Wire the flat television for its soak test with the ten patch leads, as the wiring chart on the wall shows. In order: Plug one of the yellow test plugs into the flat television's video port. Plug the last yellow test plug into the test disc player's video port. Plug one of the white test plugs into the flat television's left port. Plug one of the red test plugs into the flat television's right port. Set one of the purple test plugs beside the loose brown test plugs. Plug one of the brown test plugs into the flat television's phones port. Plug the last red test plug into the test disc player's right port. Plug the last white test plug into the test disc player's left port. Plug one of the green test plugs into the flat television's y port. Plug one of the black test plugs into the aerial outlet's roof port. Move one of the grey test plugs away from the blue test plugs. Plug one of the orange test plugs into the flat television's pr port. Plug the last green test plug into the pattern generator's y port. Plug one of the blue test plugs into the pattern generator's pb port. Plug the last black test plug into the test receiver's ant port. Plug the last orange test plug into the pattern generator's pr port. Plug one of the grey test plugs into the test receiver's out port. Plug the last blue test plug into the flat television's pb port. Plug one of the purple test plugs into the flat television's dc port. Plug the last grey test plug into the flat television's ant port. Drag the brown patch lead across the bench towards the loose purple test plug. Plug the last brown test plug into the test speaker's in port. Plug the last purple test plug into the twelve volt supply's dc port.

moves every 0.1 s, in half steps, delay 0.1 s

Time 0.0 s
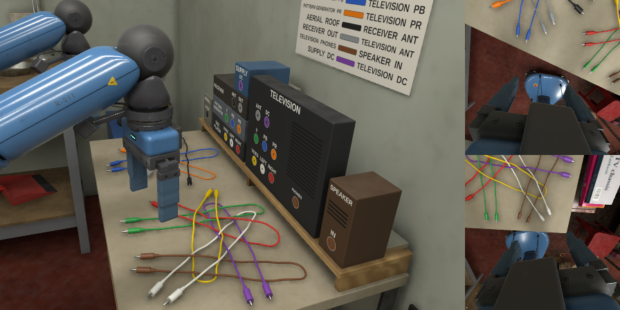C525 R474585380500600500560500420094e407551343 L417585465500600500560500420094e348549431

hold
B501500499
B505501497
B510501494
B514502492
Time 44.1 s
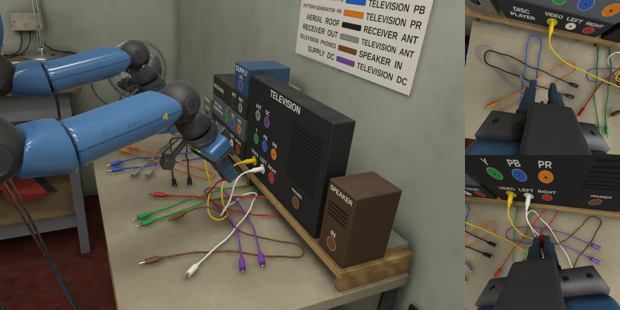C525 R506603439545583534561500420010e424556360 L463604506539591516539500408027e374556452

R561500502501540498500
R551508511501516498500
R529506507500504500500
hold
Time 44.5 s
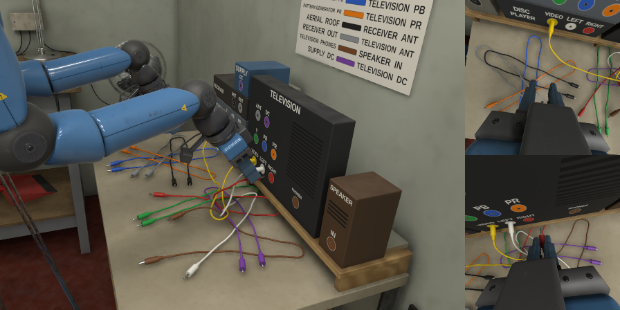C525 R518604440553582523539500408010e431554368 L463604507539591516539500408027e374556452

hold
hold
hold
R499500502
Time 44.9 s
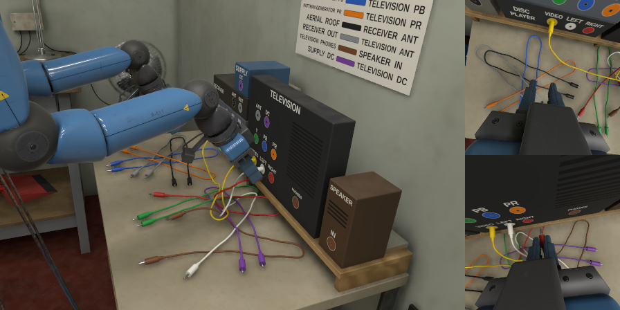C525 R518604440553582523539500408010e432553369 L463604506539591517539500408027e374556452

hold
hold
hold
hold
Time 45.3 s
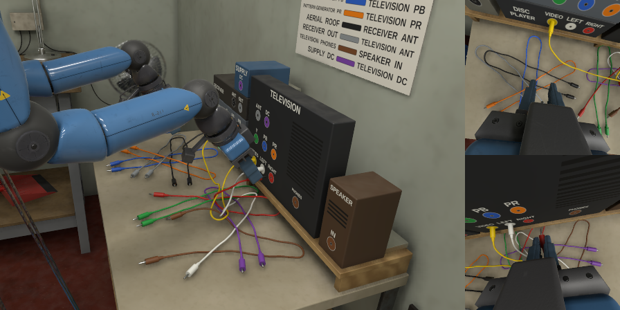C525 R518604440553582523539500408010e432553369 L463604506539591516539500408027e374556452

hold
R502510516
R504520529
R506524534
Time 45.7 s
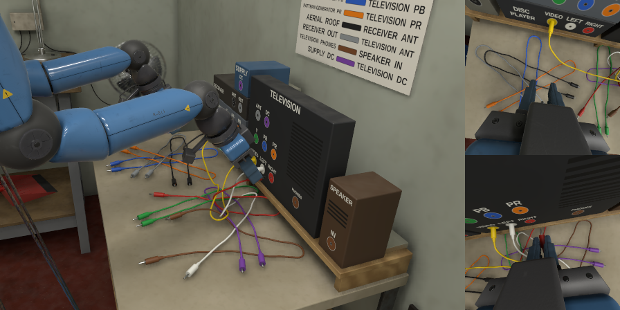C525 R519605442553582523539500408010e433553370 L463604506539591517539500408027e374556452

R508522535500502500500
R513514527
R517506517
R518500509
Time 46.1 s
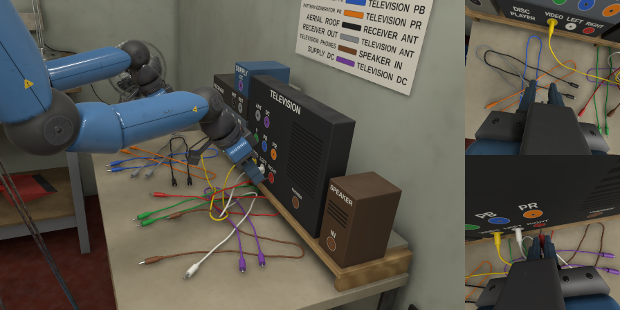C525 R521609449553582522538500408010e437551376 L463604507539591516539500408027e374556452

R519498507
R519498507
R522498509
R526496510
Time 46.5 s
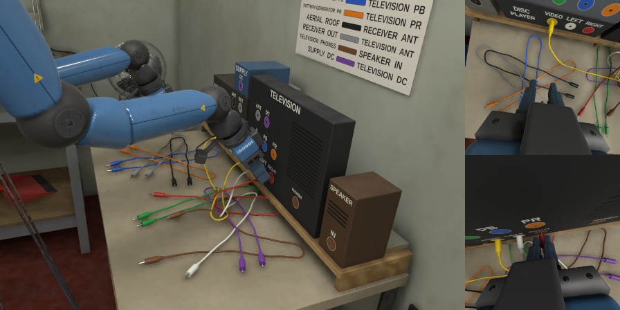C525 R524609450552582522538500408010e440549379 L463604506539591517539500408027e374556452

R530496512
R526496510
R521496508
R513498505
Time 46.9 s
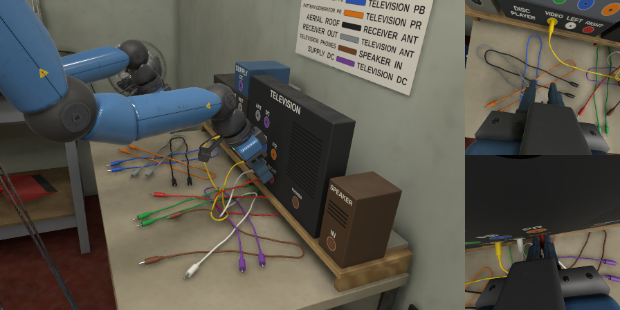C525 R526609451551584521538500408010e443548381 L462604506539590517539500408027e374556452

R506498502
R504498501501500496500
hold
hold
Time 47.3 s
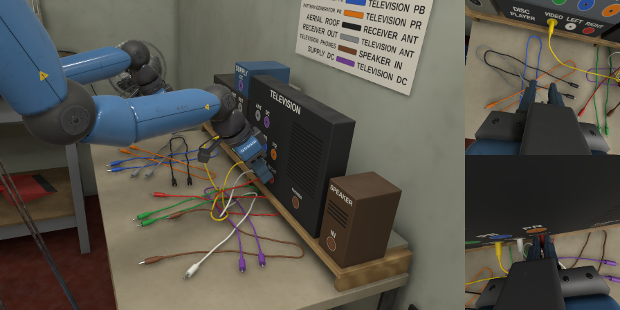C525 R526609451552583521538500408010e442548380 L463604506539591516539500408027e374556452

R506498502501500498511
hold
hold
hold
hold
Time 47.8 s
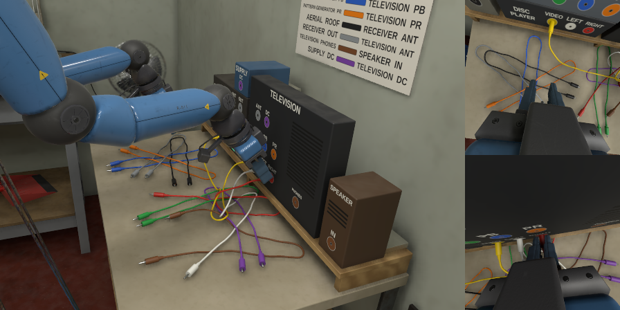C525 R526609451552583521538500408010e442548380 L463604506539591516539500408027e374556452

hold
R497498497
R484482492
R467468485500502500505
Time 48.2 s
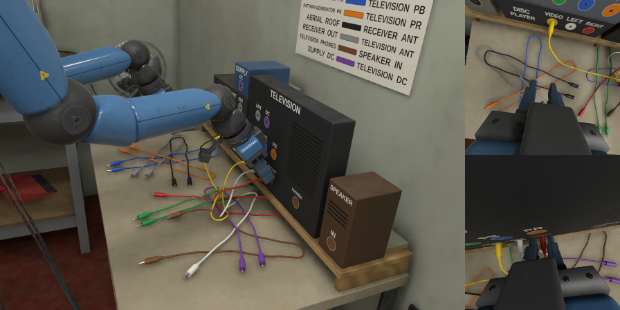C525 R526609451552582522538500408021e442548380 L463604506539591516539500408027e374556452

R449464470499510502500
R443470454499522504500
R463490441498542506500
R488514436499560508500
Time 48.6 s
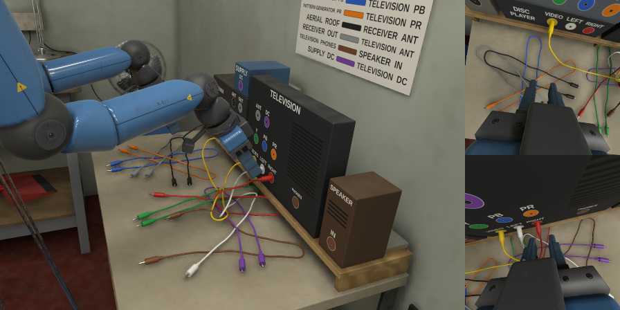C525 R516602445553583517531500405026e434552373 L463604506539591516539500408027e374556452

R499524435499568508500
R502524434498568510500
R499522435501568509500
R497522437503568510500
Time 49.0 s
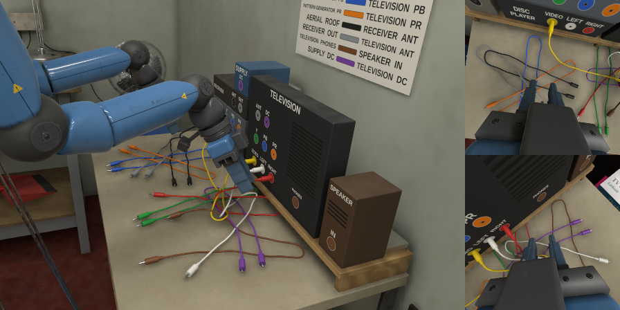C525 R515606430549587492483500401026e434552374 L463604506539591516539500408027e374556452

R493522435505566510500
R494520438505566508500
R495522440506568507500
R494522442506568507500
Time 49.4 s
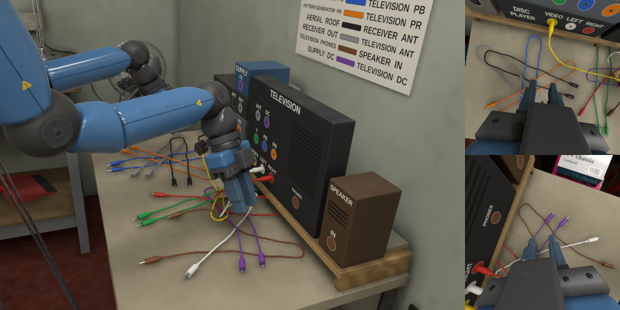C525 R514611416533590473436500423026e438551375 L463604506539591516539500408027e374556452

R494522442507566505500
R495520447509562504500
R494516455507552503500
R495510468504538501500
